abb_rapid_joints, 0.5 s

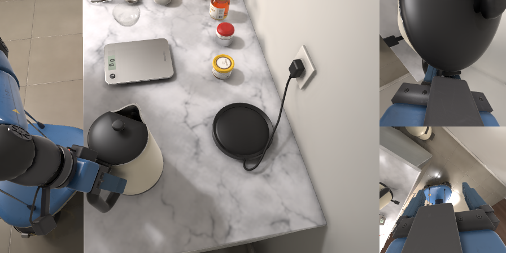R joints 0 49 65 0 -114 0, 684 -215 1143, 0 0 -100, 0 -100 0, 94. L joints -20 34 79 -24 -98 121, 668 97 1096, 35 30 -89, 88 23 42, 29. Torso joints 817. Camera 861 63 1645, -23 38 -90, 82 57 3
T_ROB_R: MoveAbsJ [0.0,48.9,65.4,0.0,-114.3,-0.1], vmax, fine, tool0;
T_ROB_R: g_MoveTo 94.0;
T_ROB_L: MoveAbsJ [-20.1,34.3,79.2,-23.9,-98.5,120.6], vmax, fine, tool0;
T_ROB_L: g_MoveTo 28.6;
Set_torso [817.4];

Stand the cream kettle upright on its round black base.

T_ROB_R: MoveAbsJ [0.0,48.6,66.1,0.0,-114.6,-0.1], vmax, fine, tool0;
T_ROB_L: MoveAbsJ [-20.6,34.7,79.5,-25.5,-100.0,119.9], vmax, fine, tool0;
T_ROB_L: g_MoveTo 14.1;
